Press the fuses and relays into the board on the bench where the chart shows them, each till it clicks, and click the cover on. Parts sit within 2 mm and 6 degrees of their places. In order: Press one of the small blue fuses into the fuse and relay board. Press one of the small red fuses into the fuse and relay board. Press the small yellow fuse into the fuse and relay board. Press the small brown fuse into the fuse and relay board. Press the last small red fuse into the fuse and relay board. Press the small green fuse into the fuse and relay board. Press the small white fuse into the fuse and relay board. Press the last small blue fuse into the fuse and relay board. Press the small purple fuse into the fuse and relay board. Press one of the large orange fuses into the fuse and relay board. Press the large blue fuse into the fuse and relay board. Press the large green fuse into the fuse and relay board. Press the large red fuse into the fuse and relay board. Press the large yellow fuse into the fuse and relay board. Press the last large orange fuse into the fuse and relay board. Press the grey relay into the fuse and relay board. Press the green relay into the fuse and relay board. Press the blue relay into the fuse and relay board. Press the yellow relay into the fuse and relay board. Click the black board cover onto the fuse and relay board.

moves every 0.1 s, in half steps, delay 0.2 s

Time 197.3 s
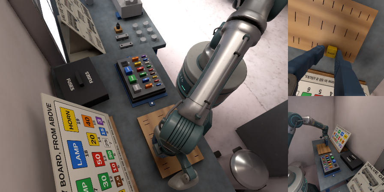C561 R525656275499600499538499408034e573552348

R501506504
hold
hold
R502496502500500500482
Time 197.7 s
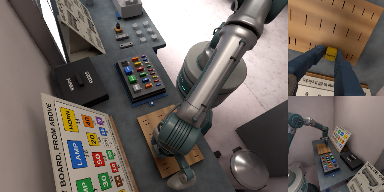C561 R524659276499600499538499408034e572553348

hold
R502498502
hold
hold
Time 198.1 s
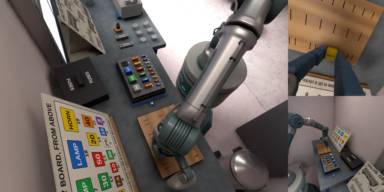C561 R524658276499600499538499408027e572553348

hold
R502486502
R502472502
R502454502
R499442506
R494432519
